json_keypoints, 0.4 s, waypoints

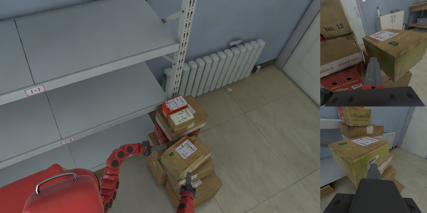R 677 158 756, 58 75 -31, 78 -62 -4, 0. L 627 372 758, 93 -22 -28, -26 -96 -11, 0. Camera 181 -211 2189, 32 49 -81, 89 -46 7
{"right": {"points": [607.0, 67.5, 793.0, 669.0, 164.0, 756.2, 684.6, 151.5, 755.4]}, "left": {"points": [515.4, 398.8, 792.2, 624.6, 362.2, 757.0, 629.8, 381.3, 759.1]}}

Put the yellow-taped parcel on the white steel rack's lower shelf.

{"right": {"points": [649.9, 85.7, 793.1, 711.8, 182.1, 755.9, 727.7, 169.4, 755.0]}, "left": {"points": [561.9, 401.2, 792.5, 671.1, 364.9, 756.9, 676.3, 384.1, 759.0]}}
